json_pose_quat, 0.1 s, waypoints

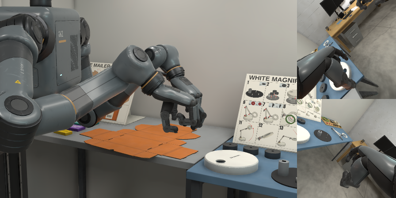R 481 -147 209, 16 0 -99, 99 4 16, 18, tips 17 23 108, 26 70 109, 6 44 75, -13 40 67. L 467 147 174, -2 0 -100, -84 55 2, 49, tips 16 -2 124, 28 -91 125, 6 -44 75, -13 -40 67. Base. Camera 531 -1194 494, -13 97 -19, 99 14 1
{"right": {"position": [0.481, -0.147, 0.209], "rotation": [0.055, 0.689, 0.721, 0.056], "gripper": 0.018, "thumb": [0.017, 0.023, 0.108], "index": [0.026, 0.070, 0.109], "middle": [0.006, 0.044, 0.075], "ring": [-0.013, 0.040, 0.067]}, "left": {"position": [0.467, 0.147, 0.174], "rotation": [0.008, 0.476, -0.880, -0.005], "gripper": 0.049, "thumb": [0.016, -0.002, 0.124], "index": [0.028, -0.091, 0.125], "middle": [0.006, -0.044, 0.075], "ring": [-0.013, -0.040, 0.067]}, "base": [0.000, 0.000, 0.000]}

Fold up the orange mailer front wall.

{"right": {"position": [0.480, -0.147, 0.209], "rotation": [0.057, 0.689, 0.721, 0.057], "gripper": 0.019, "thumb": [0.017, 0.022, 0.107]}, "left": {"position": [0.465, 0.148, 0.175], "rotation": [0.002, 0.476, -0.880, -0.001], "thumb": [0.017, -0.002, 0.124], "middle": [0.006, -0.043, 0.075]}, "base": [-0.001, 0.000, 0.055]}
